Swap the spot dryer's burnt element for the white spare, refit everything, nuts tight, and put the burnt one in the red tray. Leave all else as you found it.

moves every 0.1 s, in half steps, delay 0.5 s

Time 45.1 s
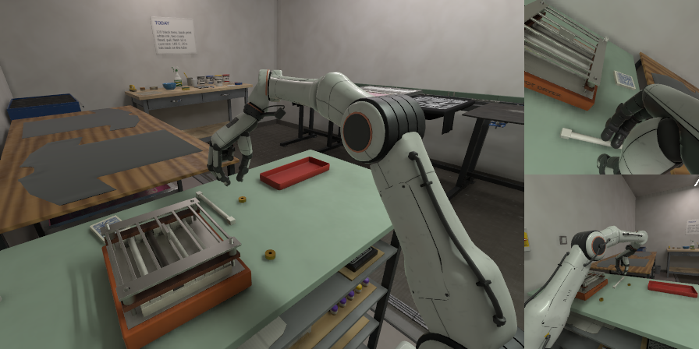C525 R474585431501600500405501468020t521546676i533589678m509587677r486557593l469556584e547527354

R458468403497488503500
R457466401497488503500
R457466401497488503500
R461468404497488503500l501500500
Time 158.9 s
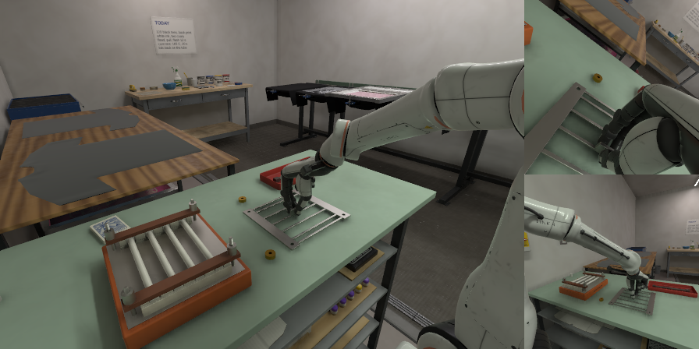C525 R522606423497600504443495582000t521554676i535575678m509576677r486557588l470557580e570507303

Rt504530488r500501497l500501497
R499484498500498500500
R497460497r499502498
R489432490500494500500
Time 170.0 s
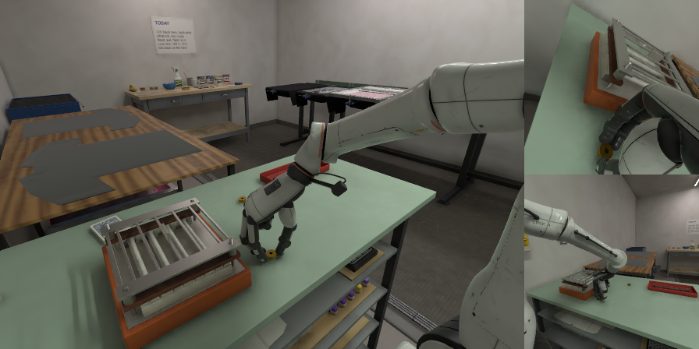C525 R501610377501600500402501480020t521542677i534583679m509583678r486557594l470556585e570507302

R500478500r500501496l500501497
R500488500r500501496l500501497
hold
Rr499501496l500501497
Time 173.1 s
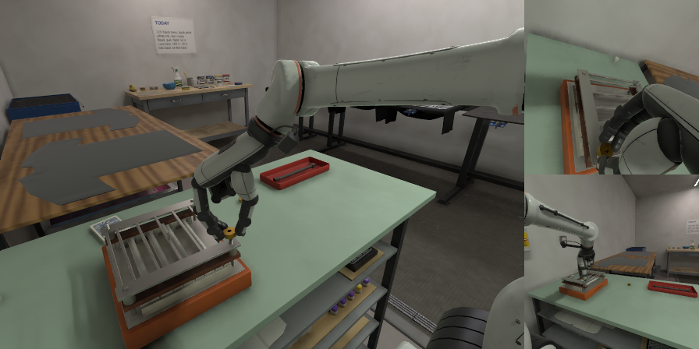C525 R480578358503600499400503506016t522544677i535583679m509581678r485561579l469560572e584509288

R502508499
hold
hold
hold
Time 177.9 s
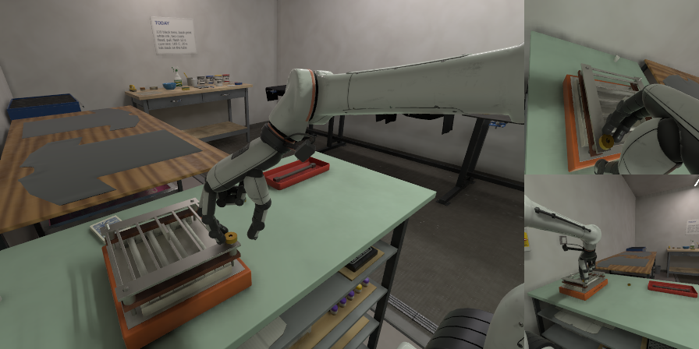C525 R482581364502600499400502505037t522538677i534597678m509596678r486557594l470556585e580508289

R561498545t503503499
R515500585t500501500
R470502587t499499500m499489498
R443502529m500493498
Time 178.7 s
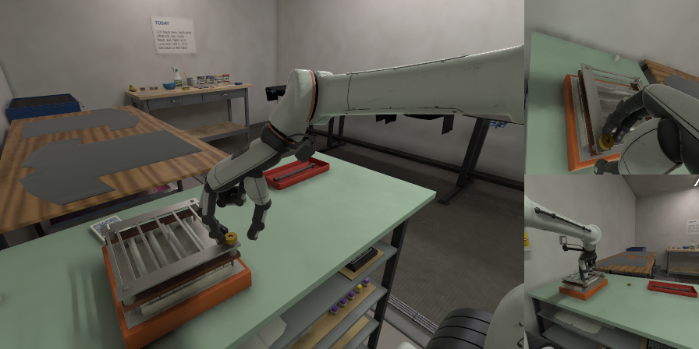C525 R482581364502600499400502505037t522538677i534597678m509596678r486557594l470556585e580508289

R561498545t502503500
R518500586
R470504587t499499500m499489497
R442504532
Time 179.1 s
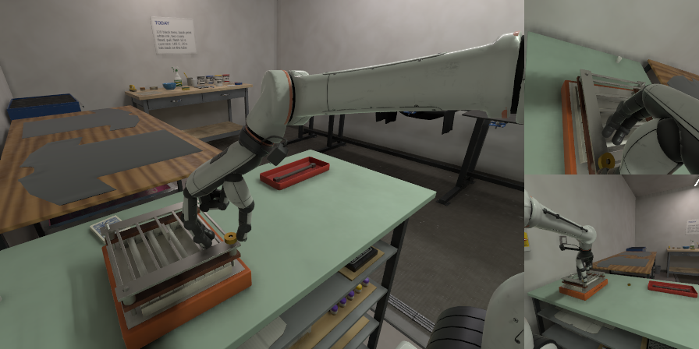C525 R478582354504600499400504505041t518533677i533595678m509595678r486557594l470556585e583508290

R440500456m500499500
R485498415m500501500
R534498413
R561498474t510510500
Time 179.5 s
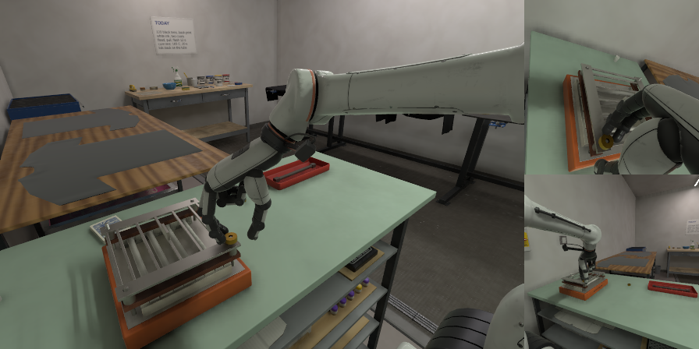C525 R483581364502600499400502505037t522538677i534597678m509595678r486557594l470556585e580508289

R561498545t502503500
R515500585
R470504587m499489498
R443504529t499499500
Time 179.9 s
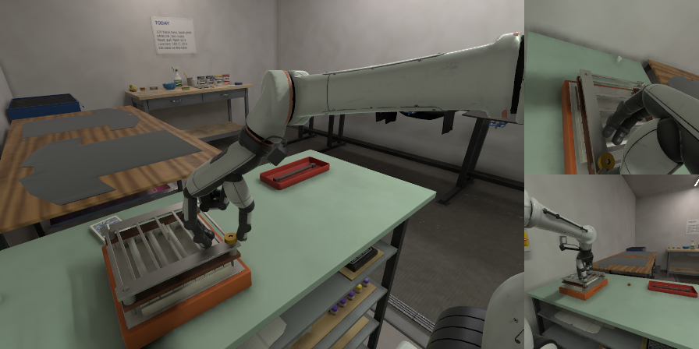C525 R479582352503600500400503505038t520535677i533595678m509595678r486557594l470556585e587510286

R440500456m500499500
R485498415
R535498415t506504500m500501500
R562498473t511511499
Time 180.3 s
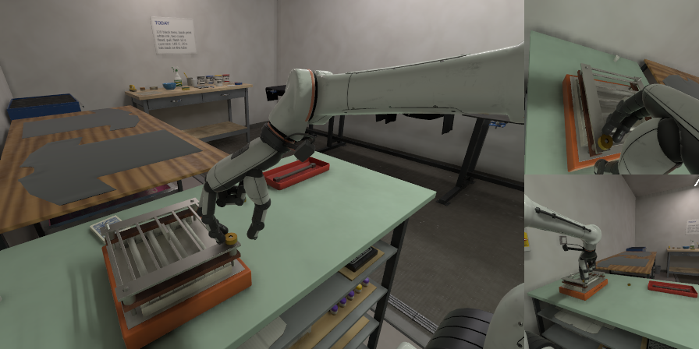C525 R482581364502600499400502505037t522538677i534597678m509596678r486557594l470556585e580508289

R561498545t503503499
R515500585t500501500
R470504587m499489497
R443504529
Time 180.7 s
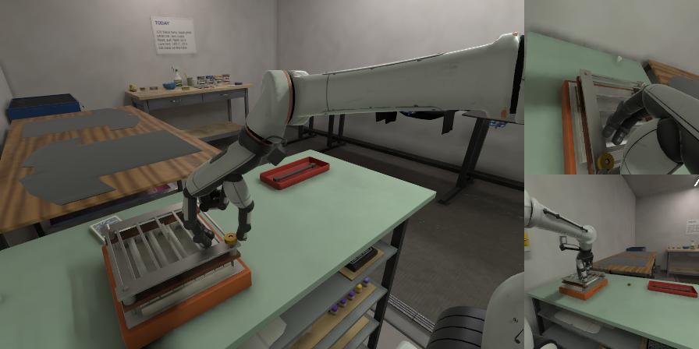C525 R480582352503600500400503505039t520535677i533595678m509595678r486557594l470556585e587510286

R440500456t499500500m500499500
R485498415
R535498415t506504500m500501501
R562500471t512510499
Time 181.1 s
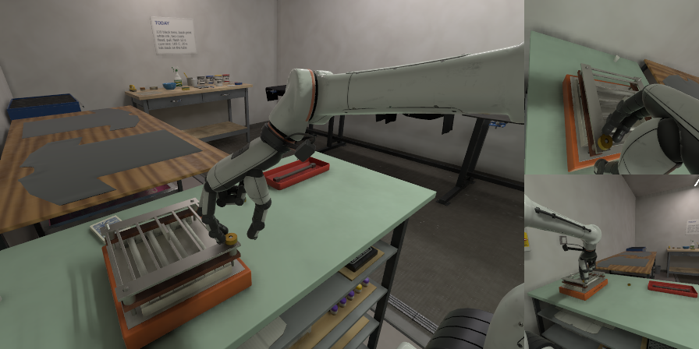C525 R484581362501600499400502505039t522538676i535599679m509597678r486557594l470556585e584509285

R559500546t503503499
R515500585t500501500
R469502585t498499500m499489497
R443504529m499494498
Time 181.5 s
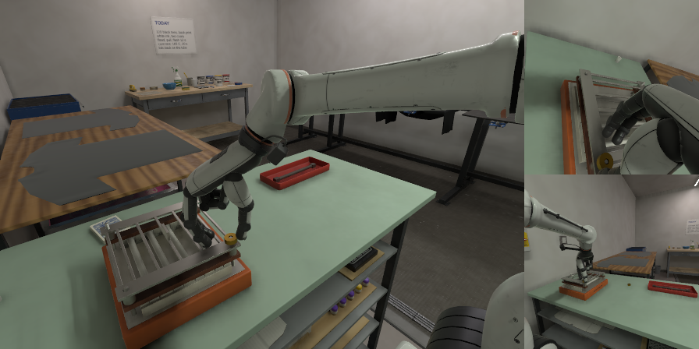C525 R480582352503600499400503505038t519536677i533595678m509595678r486557594l470556585e587510286

R440502456m500499500
R485498415
R535498415t506503500
R562500471t512509500
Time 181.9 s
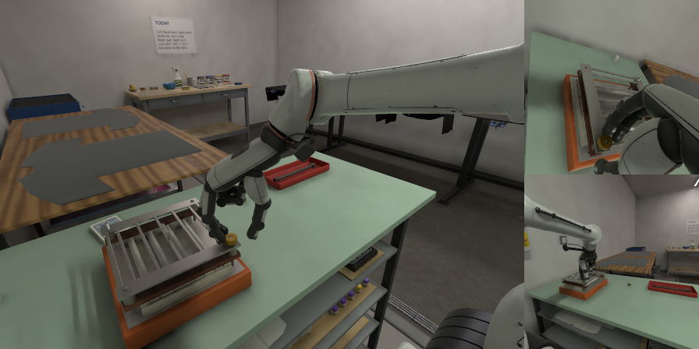C525 R484581362501600499400502505038t522539676i534599679m509597679r486557594l470556585e584509285

R561500545t503503500
R515500585t500501500
R471504589m498490497
R443504529m499494498
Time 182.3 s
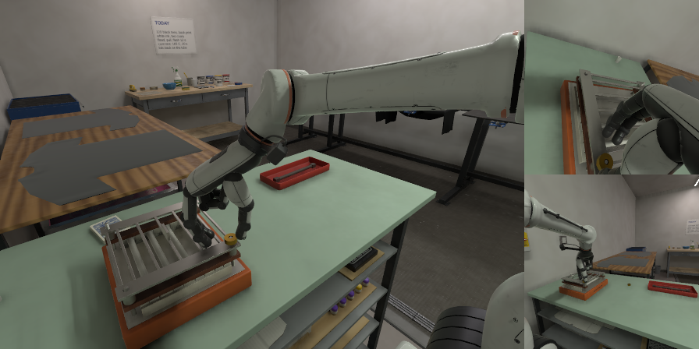C525 R480582352503600500400503505038t519536676i533595678m509595678r486557594l470556585e587510286

R441502454m500499500
R485498415
R535498415m500501500
R561500474t511509500
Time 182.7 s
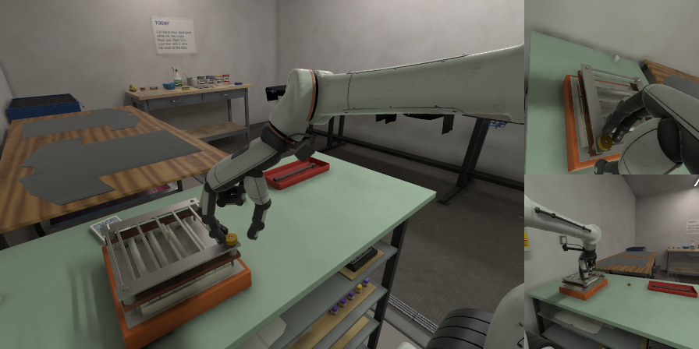C525 R482581364502600499400502505037t522538676i534597678m509596678r486557594l470556585e580508289

R559500546t502502500
R515500585
R469504585m499489498
R443506529t499500500
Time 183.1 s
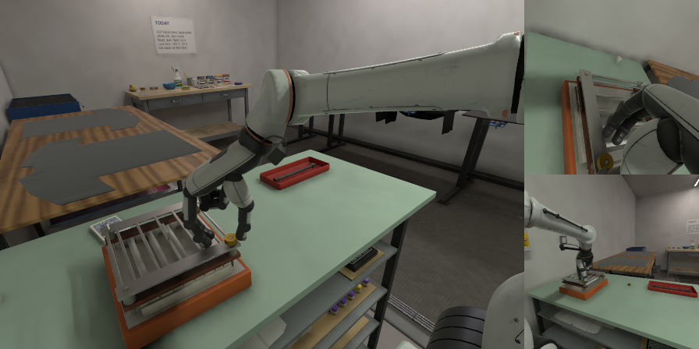C525 R478581354504600499400504505040t517533677i533595678m509595678r486557594l470556585e583508290

R442502456m500499500
R485496415m500501500
R531498415
R534506472t514508500
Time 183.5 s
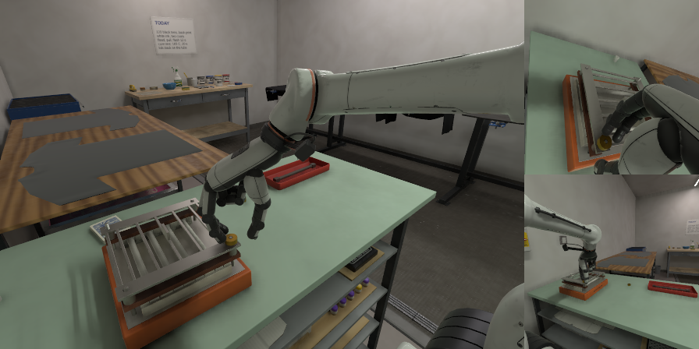C525 R484581362501600499400501505038t522538677i534598678m509597678r486557594l470556585e584509285

R516506543t503502499
R503506551
Rt499499500
R503500501
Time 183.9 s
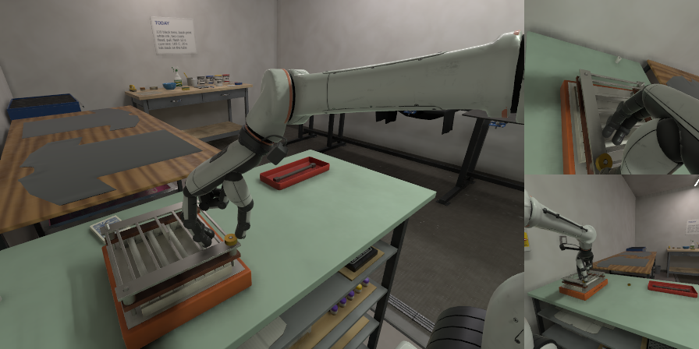C525 R478581354504600499400504505040t516534677i533595678m509595678r486557594l470556585e583508290

hold
Rt499502500i500498500m500498500
Rt499505500i500496500m500495500
R500502500
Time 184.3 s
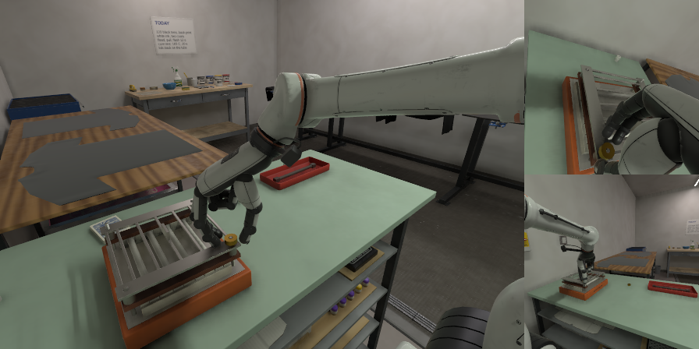C525 R481582358502600499400502505036t522538676i533595678m509595678r486557594l470556585e584509287

Rt500504500i500496500m500495500
Rt500504500i500496500m500495500
R503502501i500496500m500495500
Rt500499500i500496500m500495500
Ri500496500m500495500
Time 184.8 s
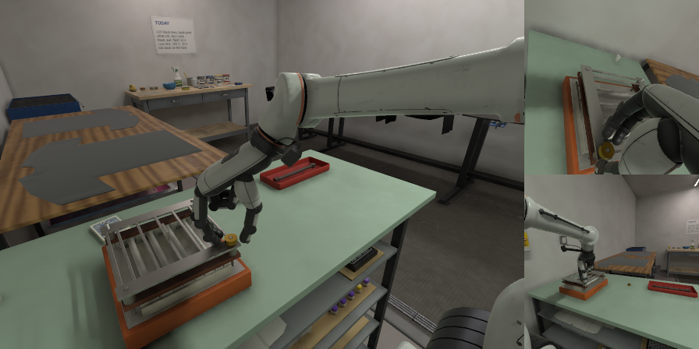C525 R481582358502600499400503505031t521540676i533592678m509592678r486557594l470556585e584509287

Ri500496500m501500500
Ri500495500m500501500
Ri500495500
Ri500495500
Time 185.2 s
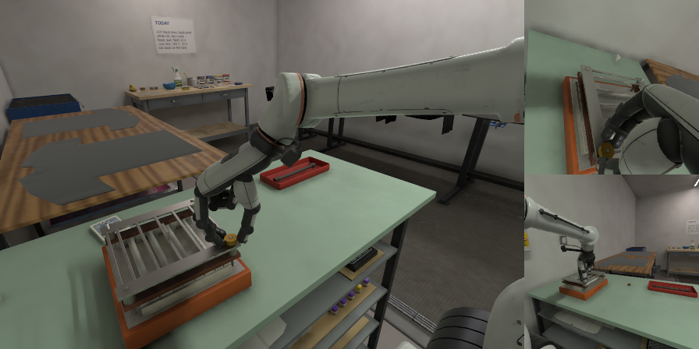C525 R481582358502600499400502506023t521544677i533589678m509587678r486557594l470556585e584509287

R502502499500502500500t500505499i500499499m500497499r500500499l501500499
R502504499500510500500t501511498i499496498m500494498r500501496l501500497
R503502501500520500500t502517496i498493497m500491497r500500496l501500496
R503502501500530500500t502517495r500500496
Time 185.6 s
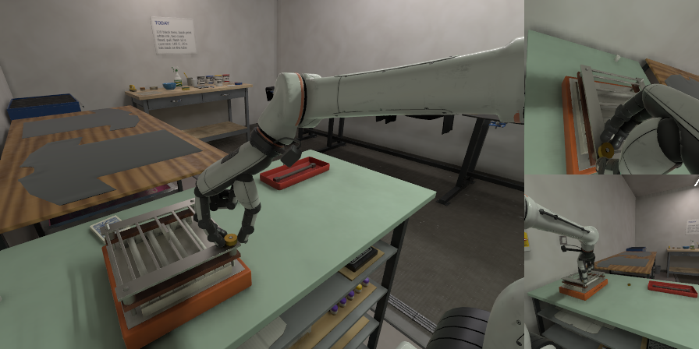C525 R481582358502600499400502506022t521542677i534584678m509586678r486557594l470556585e584509287

R503502501502534499500i498491497m499491496r500500496l501501496
R503500501502536499500t503516496r500500496
R501500502500538500500r500501496l501501497
R501500502500538500500t505516496r500501496l500501497
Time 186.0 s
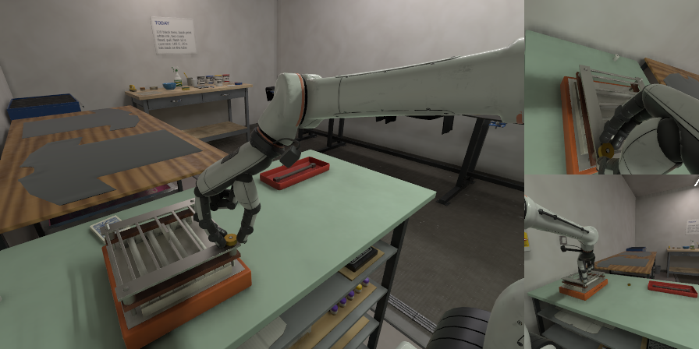C525 R481582358502600499400502509018t521544676i534583678m509584678r486557593l470556584e585509287

R503500501502538499500
R503500501502532499500m500492497r499501496l500501497
R503500501502524499500
R501500502502514499500t506516496r499501497l500501497
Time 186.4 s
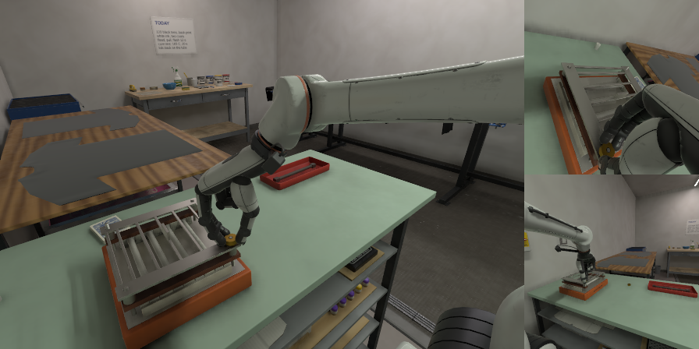C525 R481583358502600498407502536015t519546676i533582677m508583678r486557587l470557579e591511284

hold
R503500501499502498500t507516496r500502498l500501498
hold
hold
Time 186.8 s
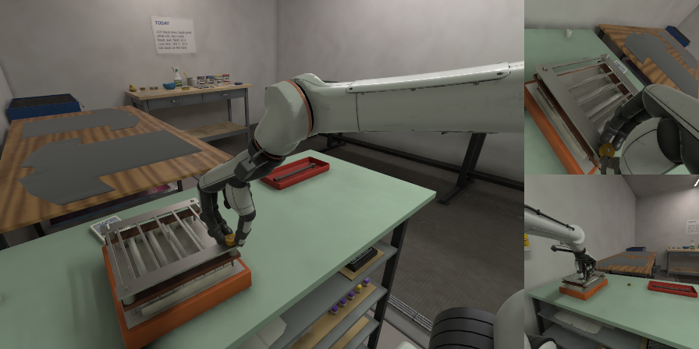C525 R481583358501600498417502556015t518546676i534582677m508583678r486558583l470558576e594512284

Rt506512497i499494498m500493497r500501500
Rt502504499i500498499m500498499r499500500
R503498501t500499500i500501500m500501500r500499500
Rt500499500i499502500m500501500
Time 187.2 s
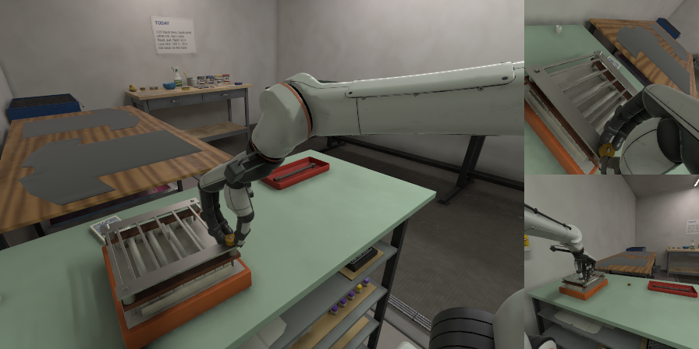C525 R481583358502600498421502562015t518546676i534582677m508584678r486559580l469559573e595512285

Rt500498500i499502500m500501500
Rt500498500i500502500m500502500
Rt501494500i500507500m500507500r500500502l500499502
R501488502t502493500i500511500m500510500r500499506
R500472500t503495500m500507500r500499505l501497507
R501456502i500505500r500499509l501499504
R501446508i500501500l501498507
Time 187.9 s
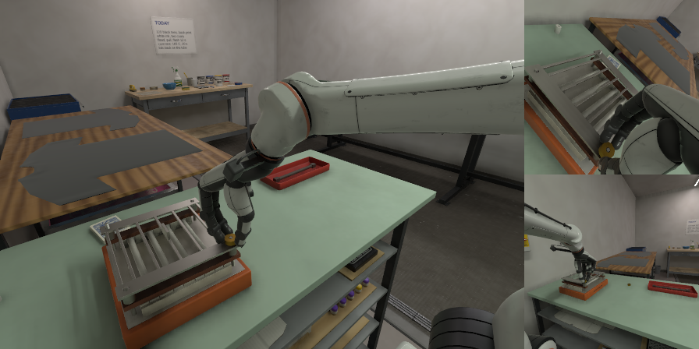C525 R481582358502600498421503562020t518544676i534585678m509586678r486559580l469559572e595512285

R501458537i500499500r500499506l501499506
R500480570
R498504592r500500503
R501520602l500500501
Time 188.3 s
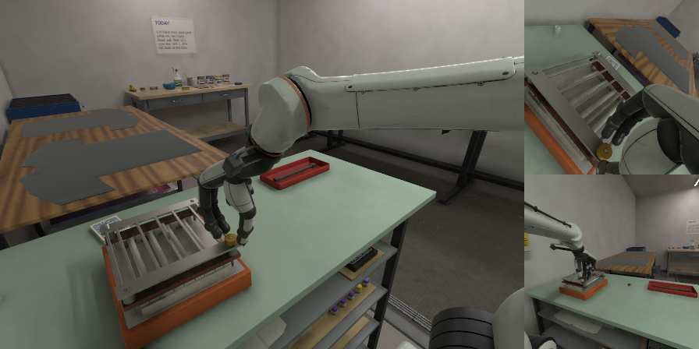C525 R481579358502600498421503562037t520537676i534596678m509595678r486558585l469557577e595512285

R501528604l500500501
R502528606
R502528606
R503528608
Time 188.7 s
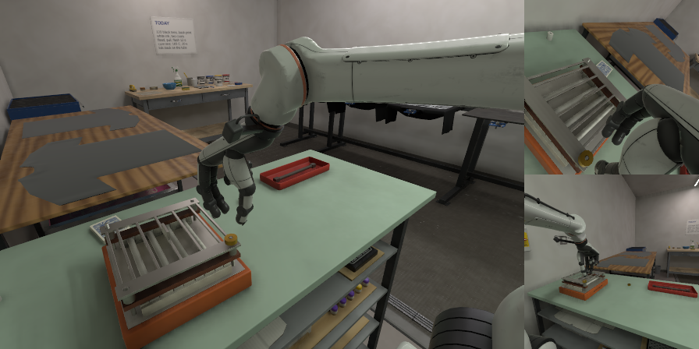C525 R481571368502600498421503562037t521537676i534595678m509595678r486557592l470556583e586509288

R502528606
R502528606
R500528607
R501528604
